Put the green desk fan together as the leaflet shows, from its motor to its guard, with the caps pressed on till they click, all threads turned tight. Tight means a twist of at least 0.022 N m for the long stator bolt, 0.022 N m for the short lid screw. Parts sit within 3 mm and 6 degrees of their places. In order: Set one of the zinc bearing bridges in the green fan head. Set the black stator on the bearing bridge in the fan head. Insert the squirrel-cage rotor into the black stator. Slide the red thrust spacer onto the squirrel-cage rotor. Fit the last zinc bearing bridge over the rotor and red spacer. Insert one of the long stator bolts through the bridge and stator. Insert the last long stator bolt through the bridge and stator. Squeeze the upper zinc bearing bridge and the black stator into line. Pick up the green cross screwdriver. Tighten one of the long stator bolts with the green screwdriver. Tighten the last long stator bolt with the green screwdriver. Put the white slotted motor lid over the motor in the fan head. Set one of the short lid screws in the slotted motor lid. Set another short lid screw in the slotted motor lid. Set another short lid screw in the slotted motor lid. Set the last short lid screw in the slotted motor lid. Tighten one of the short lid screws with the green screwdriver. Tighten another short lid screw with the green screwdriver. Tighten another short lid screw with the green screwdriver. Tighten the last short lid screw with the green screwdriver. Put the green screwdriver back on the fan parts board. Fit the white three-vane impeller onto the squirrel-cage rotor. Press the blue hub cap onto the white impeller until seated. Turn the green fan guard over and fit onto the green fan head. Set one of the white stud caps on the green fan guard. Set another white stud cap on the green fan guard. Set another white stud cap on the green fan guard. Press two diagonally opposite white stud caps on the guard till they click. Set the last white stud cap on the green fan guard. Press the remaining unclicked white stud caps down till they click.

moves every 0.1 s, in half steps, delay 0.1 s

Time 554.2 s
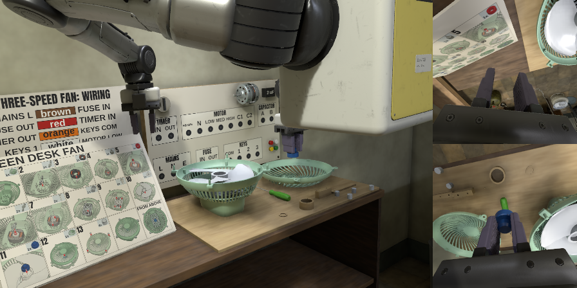C512 R546561513500600500418500443020e614487542 L449537485500600501600500508032e429463411

R394500505
R394500505
R394502505
R392502504
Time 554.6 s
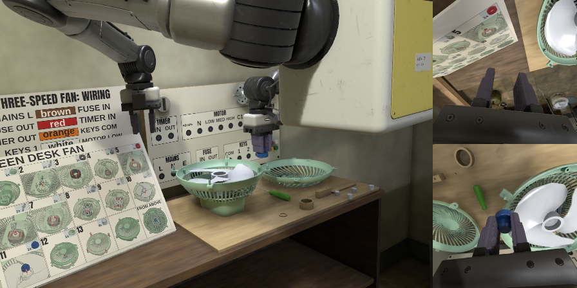C512 R524561514500600500418500443020e593488542 L449537485500600501600500508032e429462411

R395512504
R402522504
R423532503
R446534503
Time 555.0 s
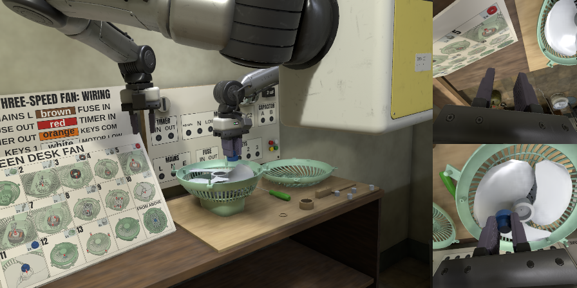C512 R502564514500600500418500443020e575493537 L449537485500600501600500508032e429462411

R470526502
R488512503
R496504502
hold
